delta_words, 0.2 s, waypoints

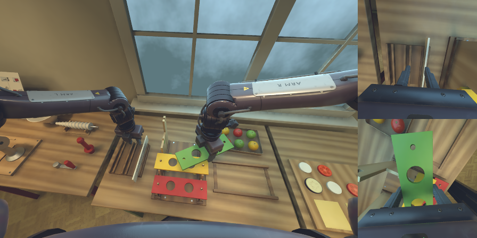R 107 523 267, 0 100 0, 40 0 -92, 73. L -218 606 354, 0 100 0, 99 0 -13, 36. Base. Head 0 50. Camera 727, 0 77 64, 100 0 0

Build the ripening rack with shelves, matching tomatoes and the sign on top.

R left 62 down 1 away 42 cw 21 close 10 L right 0 B500500500 E500500
